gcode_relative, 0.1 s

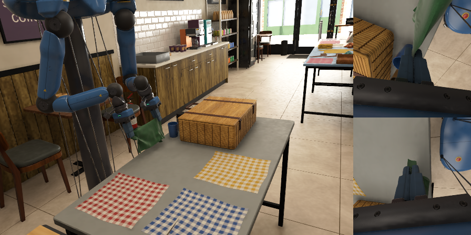R 295 -114 940, 26 0 -97, -97 -4 -26, 3. L 308 113 941, 24 21 -95, -96 -5 -26, 6. Base. Camera 1115 -1030 1451, -49 80 -34, 87 49 -7

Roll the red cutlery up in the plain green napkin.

T1 G91 G1 X3.1 Y0.1 Z-5.9 A0.0 B0.4 C0.0 S0.0
T2 G91 G1 X3.1 Y0.0 Z-6.5 A0.1 B0.4 C0.0 S0.0
